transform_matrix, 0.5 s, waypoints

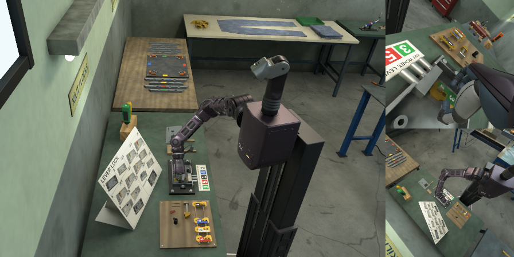R 248 -338 15, -3 3 -100, 21 98 3, 18, tips 13 18 91, 14 61 92, 5 36 61, -8 35 53, -18 33 48. Base. Camera 721 871 1270, -32 -75 -58, -94 34 7
matrix: -0.978 0.207 -0.028 0.248 0.206 0.978 0.034 -0.338 0.034 0.028 -0.999 0.015; gripper: 0.018; thumb: 0.013 0.018 0.091; index: 0.014 0.061 0.092; middle: 0.005 0.036 0.061; ring: -0.008 0.035 0.053; little: -0.018 0.033 0.048
base: 0.000 0.000 0.000

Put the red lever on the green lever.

matrix: -0.971 0.207 0.116 0.252 0.203 0.978 -0.044 -0.297 -0.123 -0.019 -0.992 0.065; thumb: 0.014 0.018 0.091; index: 0.014 0.060 0.092; middle: 0.005 0.036 0.062; ring: -0.008 0.034 0.055; little: -0.018 0.033 0.049
